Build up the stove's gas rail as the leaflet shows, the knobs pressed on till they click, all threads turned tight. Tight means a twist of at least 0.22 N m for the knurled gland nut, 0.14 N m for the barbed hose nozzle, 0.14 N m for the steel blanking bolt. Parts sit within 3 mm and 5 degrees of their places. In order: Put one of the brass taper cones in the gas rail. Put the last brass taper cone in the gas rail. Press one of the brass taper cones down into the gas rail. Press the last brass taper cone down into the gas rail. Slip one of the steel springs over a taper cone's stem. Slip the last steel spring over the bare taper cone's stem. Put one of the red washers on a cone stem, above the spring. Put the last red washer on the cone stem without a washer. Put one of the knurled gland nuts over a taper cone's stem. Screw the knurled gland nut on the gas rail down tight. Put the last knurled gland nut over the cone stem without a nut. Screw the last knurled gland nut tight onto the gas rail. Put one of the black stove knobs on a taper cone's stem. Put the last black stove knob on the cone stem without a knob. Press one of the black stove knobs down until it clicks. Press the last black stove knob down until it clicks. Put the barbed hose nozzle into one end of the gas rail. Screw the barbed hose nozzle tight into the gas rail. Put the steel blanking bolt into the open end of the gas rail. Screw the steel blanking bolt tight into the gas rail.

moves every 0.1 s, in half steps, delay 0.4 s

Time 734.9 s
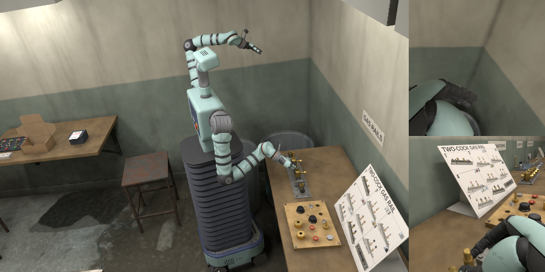C532 R588797616575564518521503402007t514525604i513552606m506538552e486787599 L564670756576553463480464409081t513510603i518411604m503411605e455649772

Rm500499503
R498488499m500500502
R498472499m500500501
R500458500499494504500
R501452498494486513500
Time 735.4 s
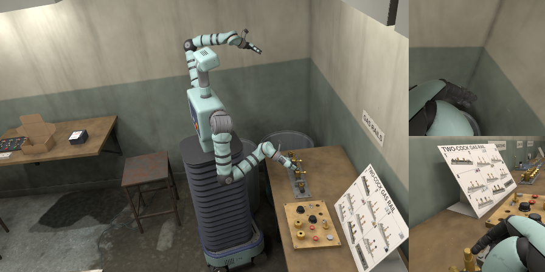C532 R588797616575564518521503402016t513519604i512560606m506536560e486787599 L564670756576553463480464409081t513510603i518411604m503411605e455649772

R504456498489480520500
R504462498485476521500e536500491
R503470497484474520500e537498486
R503474500484476520500e533498491
R503478500482476519500
